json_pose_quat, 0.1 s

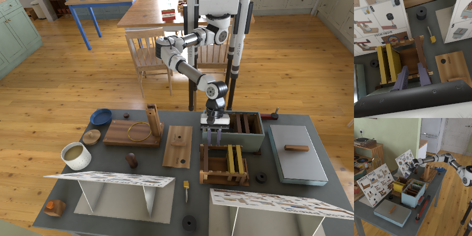R 869 -5 175, 45 1 -89, 2 -100 0, 25. Base. Camera 1344 -46 848, -66 -14 -74, -13 99 -8
{"arm": {"position": [0.869, -0.005, 0.175], "rotation": [0.003, -0.972, -0.008, -0.233], "gripper": 0.025}, "base": [0.000, 0.000, 0.000]}

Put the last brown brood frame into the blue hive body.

{"arm": {"position": [0.903, -0.031, 0.164], "rotation": [0.003, -0.971, -0.012, -0.238]}}
